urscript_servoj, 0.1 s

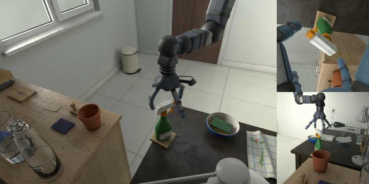R joints -11 12 92 0 -104 15, 367 71 246, 0 0 -100, 100 -8 0, 117, tips 0 -66 147, 115 0 129, 0 67 146, -115 0 129. Torso joints 610. Base. Camera 709 518 745, -34 -71 -62, -87 49 -8
servoj([-0.1923, 0.2164, 1.6059, 0.0083, -1.8194, 0.2623])
rq_move(57)
set_thumb([0.000, -0.066, 0.147])
set_index([0.115, 0.000, 0.129])
set_middle([0.000, 0.067, 0.146])
set_ring([-0.115, 0.000, 0.129])
set_torso([0.610])
set_base([0.000, 0.000, 0.0000])

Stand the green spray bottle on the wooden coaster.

servoj([-0.1925, 0.2145, 1.5886, 0.0088, -1.8001, 0.2621])
set_thumb([0.000, -0.065, 0.146])
set_index([0.114, 0.000, 0.129])
set_middle([0.000, 0.067, 0.147])
set_ring([-0.114, 0.000, 0.129])
set_torso([0.635])
set_base([0.000, 0.000, 0.0001])
